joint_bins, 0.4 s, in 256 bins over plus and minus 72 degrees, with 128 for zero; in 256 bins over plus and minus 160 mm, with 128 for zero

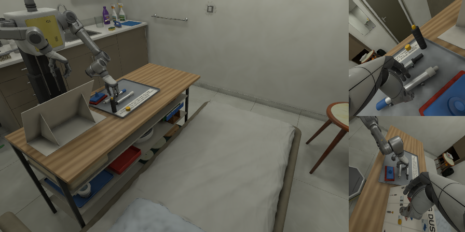R joints 83 76 -77 119 101 -61 -6, 578 -250 1124, -11 -24 -97, 41 87 -26, 36, tips 14 25 134, 25 76 136, 6 77 136, -11 78 131. L joints 31 18 -49 97 4 -81 59, 636 56 854, 0 0 -100, -100 -1 0, 38, tips 14 -24 134, 25 -78 136, 6 -77 135, -11 -44 71. Torso joints 811. Base. Camera 1726 -875 1630, -41 70 -58, 86 51 0

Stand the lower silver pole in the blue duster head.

128 128 128 128 128 128 128 88 128 128 128 128 128 128 128 128 128 128 128 128 127 128 128 126 127 130 128 91 128 128 128 128 130 128 128 129 128 128 128 128 128 128 128 128
